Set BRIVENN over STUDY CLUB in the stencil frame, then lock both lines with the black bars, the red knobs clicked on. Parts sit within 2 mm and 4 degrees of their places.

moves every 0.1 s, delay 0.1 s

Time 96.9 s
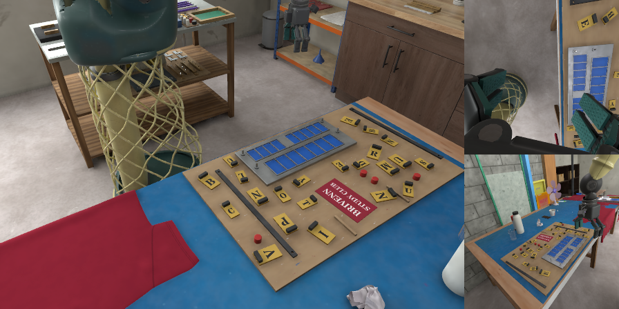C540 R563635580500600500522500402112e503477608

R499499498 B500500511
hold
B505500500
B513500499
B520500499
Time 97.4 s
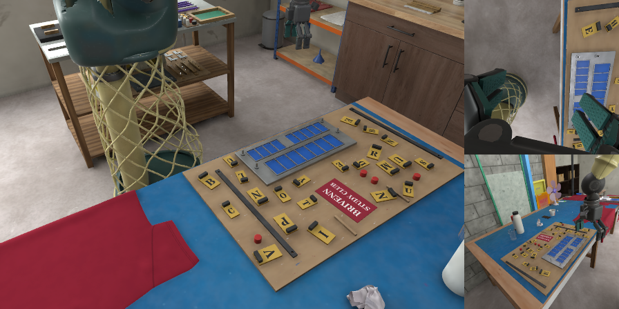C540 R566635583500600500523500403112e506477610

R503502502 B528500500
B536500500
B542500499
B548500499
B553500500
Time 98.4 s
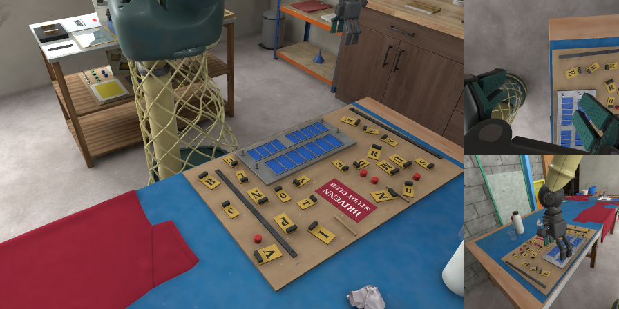C540 R622635596500600500523500403112e559477622

B562500500
B559500500
B556500500
B552500499
B546500499
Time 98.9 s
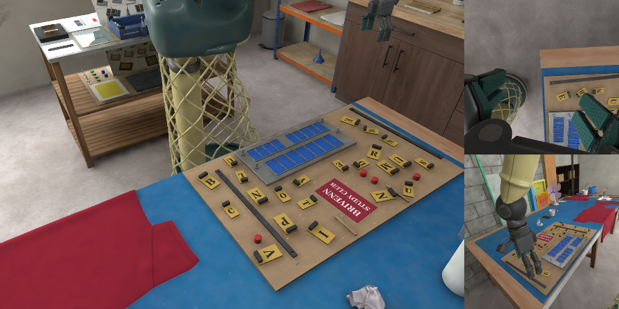C540 R652635603500600500523500403112e590477630

B540500500
B533500500
B526500500
B518500500
B509500500
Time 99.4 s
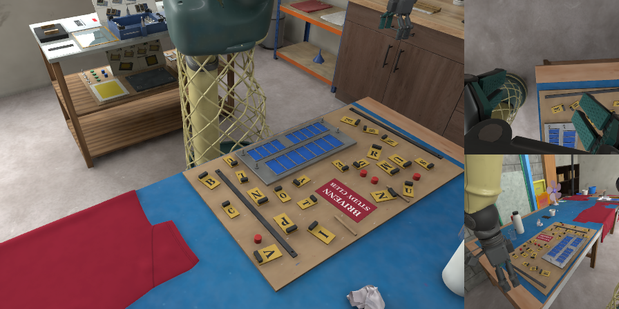C540 R667636606500600500523500403112e606477633

B503500498
B500500491
B499500481
B499500471
R500501498 B500500461
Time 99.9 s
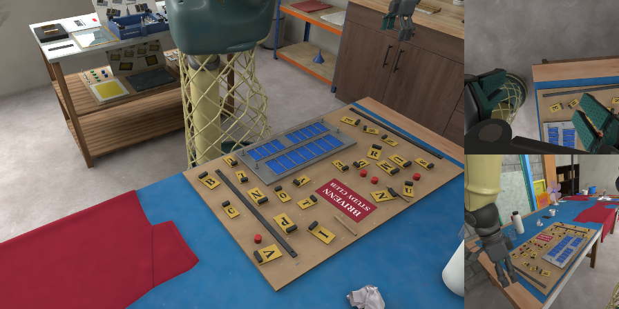C540 R664635597500600500517500402112e606477628

R499500498 B500500453
B499500445
R499499500 B499500438
B500500432
R499500499 B500500427
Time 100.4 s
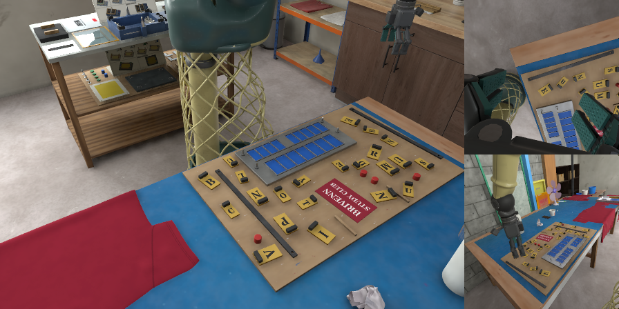C540 R648635562500600500496500400112e598477605

B500500424
B500500422
B500500421
B500500421
B500500423
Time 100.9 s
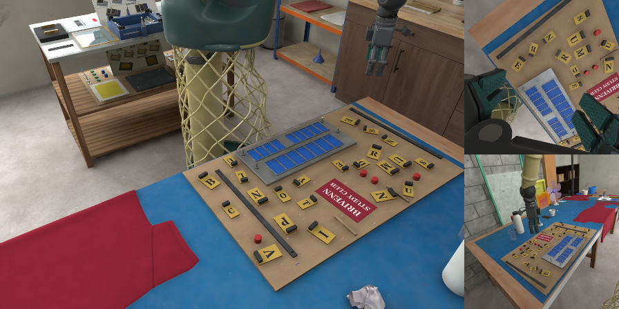C540 R614635522500600500466500406112e579477577

B500500427
B500500431
B500500437
R501499501 B500500443
B500500451
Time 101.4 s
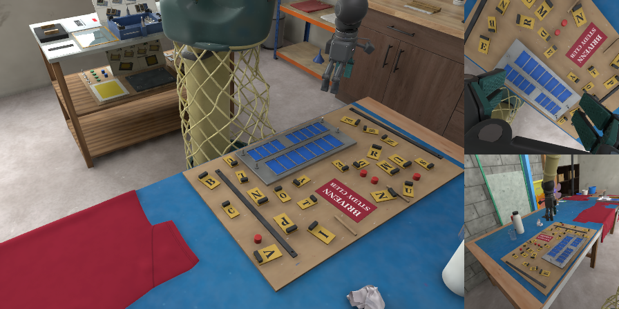C540 R575635496500600500442500419112e558477559

B500500460
R501500501 B500500469
B500500478
R502500501 B500500489
hold
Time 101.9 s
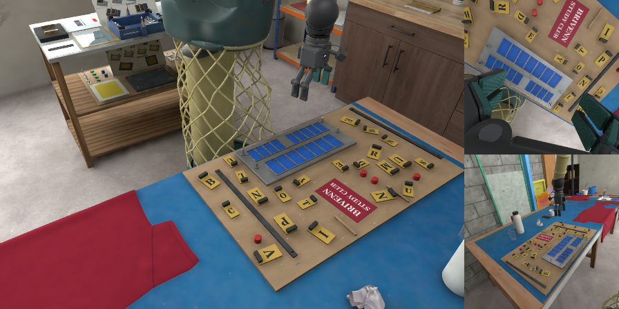C540 R561635490500600500435500424112e548477554

hold
hold
hold
hold
R497500500500502500460
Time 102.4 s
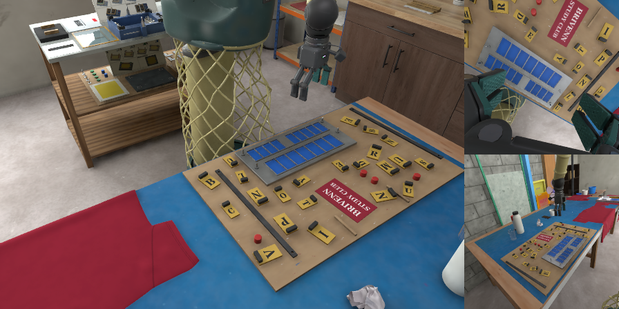C540 R561635490500600500435500424112e548477554

R492500499500505500460
R480499497500511500460
R467499495500518500460
R454500492500525500460
R445500490500530500468e488498487
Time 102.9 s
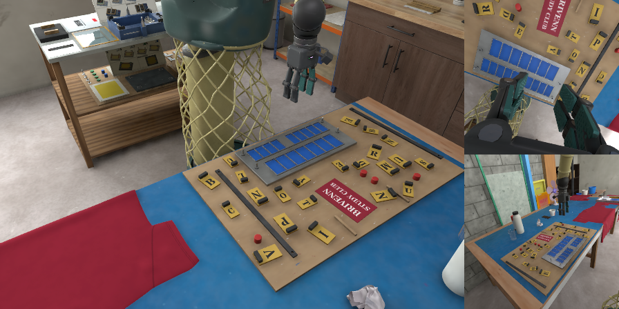C540 R547635487500600500417500445038e544476550

R441500490500533500500
R440500490500534501500
R440500490500534501500
R440500490500534501500e490504482
R439499490500533501500e491506481
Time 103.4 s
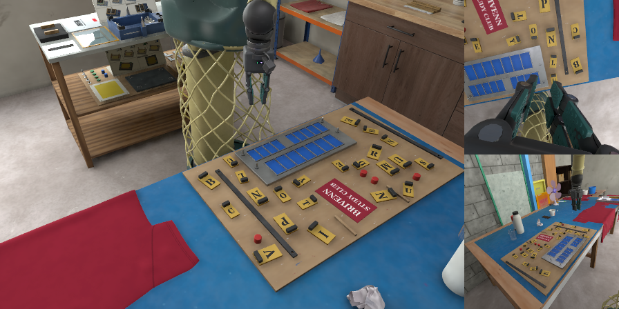C540 R511635481501600500401501512025e535476540

R439499490500533501500e490507479
R440500490500533501500
R443500490500532501500
R452501491499527501500
R463502494500521501500
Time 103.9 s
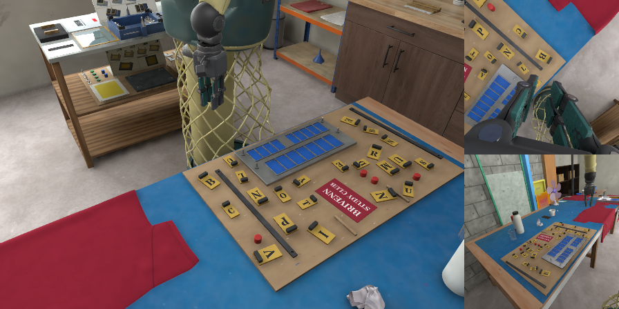C540 R483636475501600500421501561025e527479528

R478501497500513501500
R490501499500506501500e504506495
R497500500500502501500e506504498
hold
R500500500
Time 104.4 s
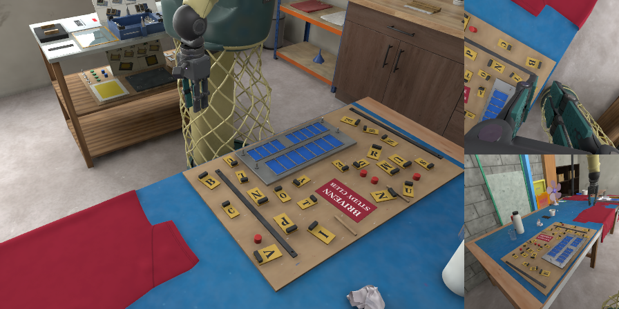C540 R477636474500600500430500571025e527482524

hold
hold
R502502500e501503502
R502507500e501508502
R500513501e501513501
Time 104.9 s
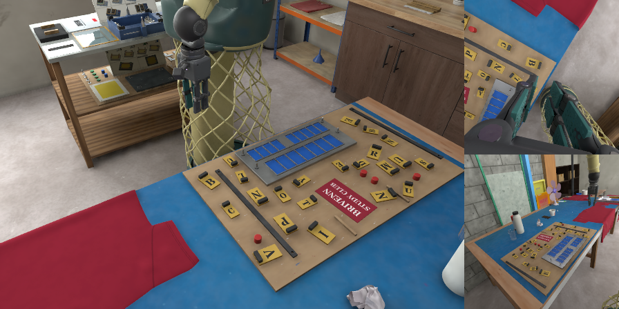C540 R477638474500600500430500571025e527484524

R500518500e500518500
R500523500e499521499
R500526500e498523497
R500525501e498522497
R500521501e500520499
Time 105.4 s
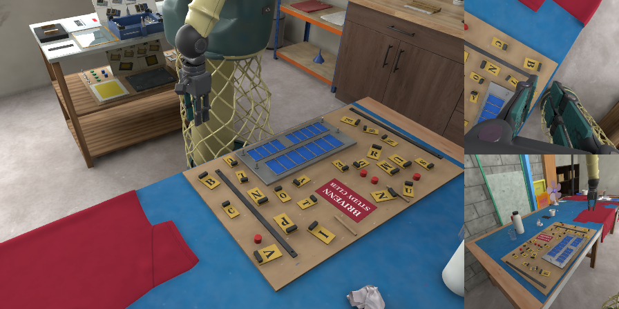C540 R477652474500600500430500571025e526495523

R500520501e500519500
R501520500e499520500
R501519500e501520502
R500521500e500521501
R499521501e499521500
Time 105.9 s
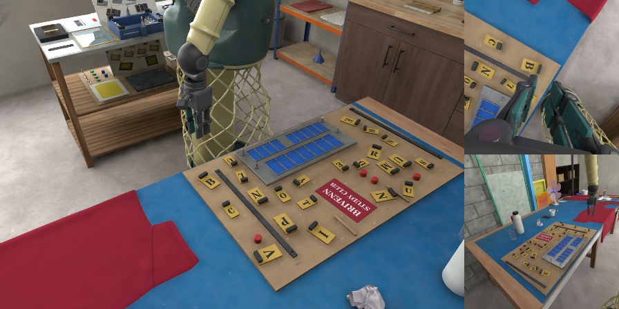C540 R477662474500600500430500571025e526507523

R499520501e500521500
R501520500e501520501
R501521500e501521500
R500521500e501521500
R500520501e501520501
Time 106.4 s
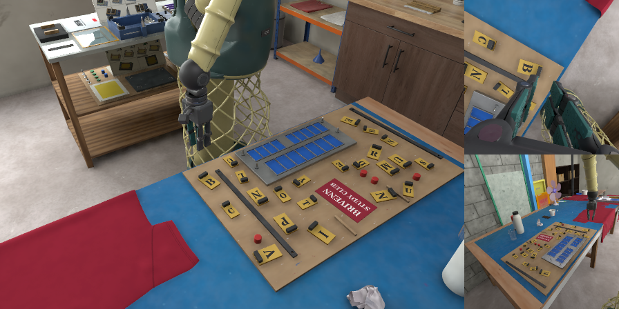C540 R477674474500600500430500571025e526519523

R500520501e500520501
R500519500e500520501
R501517500e502519503
R501512500e504516505
R500507501e503510503
